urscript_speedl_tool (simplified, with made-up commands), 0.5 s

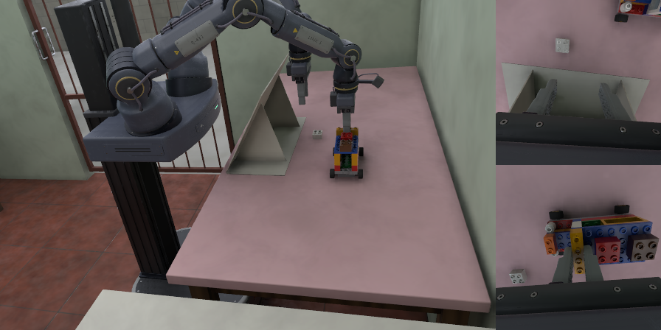R 220 560 1111, 0 100 0, -24 0 -97, 14. L 113 506 1269, 0 100 0, -24 0 -97, 60. Base. Camera 1417, -7 50 86, 99 14 0

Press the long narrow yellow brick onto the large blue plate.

right: speedl(in_tool([0.002, -0.002, -0.015, -0.01, 0.00, 0.00]), a=5)
right: rq_move(187)
left: speedl(in_tool([0.001, 0.000, 0.000, 0.00, 0.00, 0.00]), a=5)
left: rq_move(117)
set_base([0.000, 0.000, 0.000])
